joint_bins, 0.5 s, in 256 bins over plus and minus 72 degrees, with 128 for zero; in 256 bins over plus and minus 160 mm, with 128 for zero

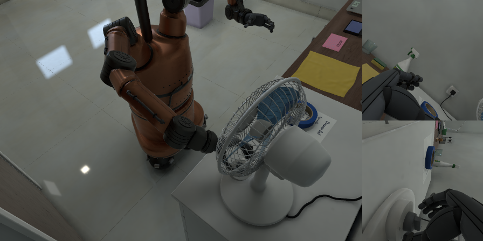R joints 39 60 44 49 -1 42 -125, 716 -334 399, 71 -9 -70, 22 97 10, 47, tips 12 10 104, 17 69 105, 3 69 105, -11 70 102. L joints 24 24 -4 140 -53 -82 87, 458 185 493, 48 -87 13, -87 -49 -7, 81, tips 13 10 103, 18 -89 104, 3 -89 105, -11 -90 102. Torso joints 10. Camera 867 -706 1094, -44 44 -78, 76 65 -7

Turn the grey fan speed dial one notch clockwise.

127 130 128 125 128 129 128 148 128 128 128 128 128 128 128 128 128 128 128 128 128 128 128 128 128 128 128 255 128 128 128 128 128 128 128 128 128 128 128 128 128
